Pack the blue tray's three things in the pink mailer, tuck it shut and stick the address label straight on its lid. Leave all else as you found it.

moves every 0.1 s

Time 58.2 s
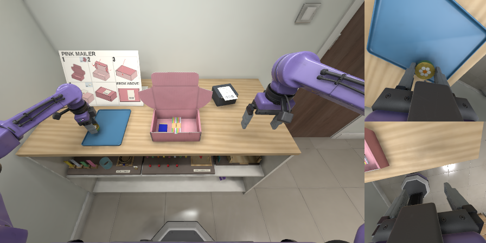C550 R567601328500600500600500498094e623552265 L389643359500600500535500406049e381574276 E500550

L517445500500503500500e498485497
L535459501500506500500
L550473502500509500500
L564485502499511500500
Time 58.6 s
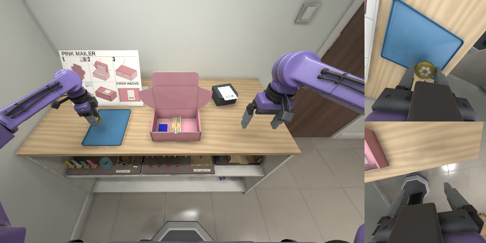C550 R567600328500600500600500498094e623552266 L400630359500600500529500404049e381570277 E500550

L569491502499512500500
L572493502499512500500e520497522
L572493502500512499500
L572494502500512499500
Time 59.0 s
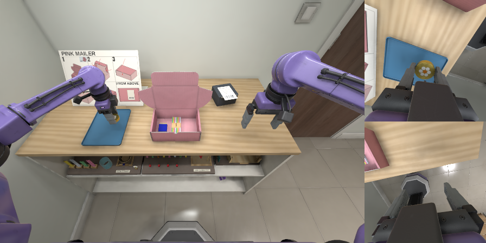C550 R567600328500600500600500498094e623552266 L422627360500600500516500401049e386568283 E500550

L572494502500512499500
L572495502500512500500e532497526
L572496502500512500500e534500525
L572497502
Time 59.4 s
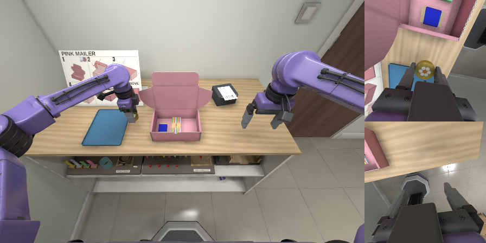C550 R567600328500600500600500498094e623552266 L445626361499600499503499400049e396567291 E500550

L572498502
L572500503e545499523
L572501503
L572502503
